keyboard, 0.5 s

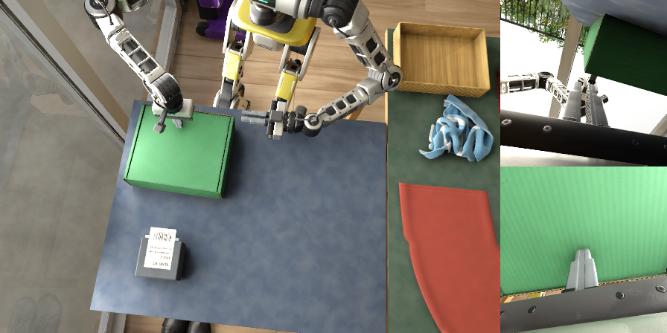R -227 1125 489, -1 100 -5, -99 0 10, 0. L -19 1119 510, -99 0 14, -14 7 -99, 8. Base. Camera 1220, 0 96 29, 100 0 0

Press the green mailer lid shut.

R> a1 r11 L> d10 r11 s9 i12 q2 l3 z2
